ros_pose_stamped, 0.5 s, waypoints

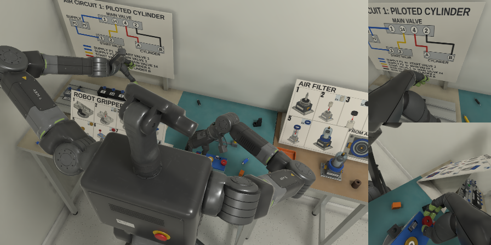R 342 -39 83, 0 -1 -100, -27 96 -1, 17, tips 15 30 124, 24 62 126, 7 63 125, -10 40 60, -21 40 54. L 531 302 271, 29 -51 -81, -87 -50 0, 96, tips 15 12 123, 21 -106 124, 4 -106 125, -13 -107 122, -28 -104 102. Base. Camera -355 -198 1159, 61 19 -77, 30 -95 0
right_pose: {position: {x: 0.3421, y: -0.0390, z: 0.0825}, orientation: {x: 0.135, y: -0.991, z: 0.004, w: 0.001}}
right_gripper: {position: 0.0172}
right_thumb: {thumb_x: 0.0148, thumb_y: 0.0302, thumb_z: 0.1244}
right_index: {index_x: 0.0241, index_y: 0.0616, index_z: 0.1257}
right_middle: {middle_x: 0.0066, middle_y: 0.0631, middle_z: 0.1250}
right_ring: {ring_x: -0.0098, ring_y: 0.0403, ring_z: 0.0597}
right_little: {little_x: -0.0212, little_y: 0.0398, little_z: 0.0539}
left_pose: {position: {x: 0.5312, y: 0.3022, z: 0.2710}, orientation: {x: 0.824, y: -0.475, z: 0.267, w: 0.154}}
left_gripper: {position: 0.0960}
left_thumb: {thumb_x: 0.0150, thumb_y: 0.0120, thumb_z: 0.1231}
left_index: {index_x: 0.0211, index_y: -0.1057, index_z: 0.1242}
left_middle: {middle_x: 0.0040, middle_y: -0.1062, middle_z: 0.1253}
left_ring: {ring_x: -0.0125, ring_y: -0.1069, ring_z: 0.1215}
left_little: {little_x: -0.0281, little_y: -0.1044, little_z: 0.1022}
base: {forward: 0.0000, left: 0.0000, turn_left: 0.000}

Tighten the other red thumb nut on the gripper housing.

right_pose: {position: {x: 0.3426, y: -0.0390, z: 0.0827}, orientation: {x: -0.400, y: -0.916, z: 0.000, w: 0.001}}
right_gripper: {position: 0.0027}
right_thumb: {thumb_x: 0.0169, thumb_y: 0.0430, thumb_z: 0.1204}
right_index: {index_x: 0.0231, index_y: 0.0555, index_z: 0.1237}
right_middle: {middle_x: 0.0058, middle_y: 0.0571, middle_z: 0.1230}
right_ring: {ring_x: -0.0097, ring_y: 0.0421, ring_z: 0.0561}
right_little: {little_x: -0.0212, little_y: 0.0410, little_z: 0.0512}
left_pose: {position: {x: 0.5320, y: 0.3025, z: 0.2704}, orientation: {x: 0.824, y: -0.474, z: 0.270, w: 0.156}}
base: {forward: 0.0006, left: 0.0005, turn_left: 0.000}
